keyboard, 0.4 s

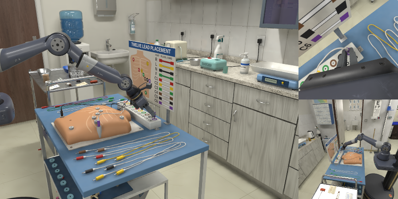R 14 490 1212, 61 78 12, 19 0 -98, 11. Base. Camera 563, 0 32 95, 100 1 0

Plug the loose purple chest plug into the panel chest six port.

> f4 x11
